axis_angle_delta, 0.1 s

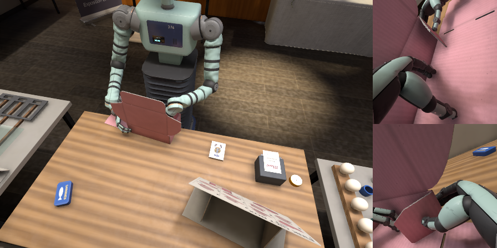R 470 -108 823, 14 93 -33, 99 -15 0, 24, tips 13 22 104, 18 57 105, 4 59 105. L 442 36 794, 2 -1 -100, -61 79 -2, 74, tips 13 4 104, 18 -82 105, 4 -83 105. Base. Camera 1068 286 1689, -62 -9 -78, -19 98 4

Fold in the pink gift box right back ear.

right position: -0.5 -3.0 0.2; gripper: 4.4; thumb: 0.0 -1.2 0.1; index: 0.0 0.8 0.1; middle: 0.0 0.7 0.1
left position: -0.1 0.0 -0.6; rotation: 0.61 0.78 -0.14 1.0; gripper: 7.2; thumb: 0.0 -0.2 0.1; index: 0.0 0.0 0.0; middle: 0.1 -0.2 0.1
base: 0.0 0.0 0.0
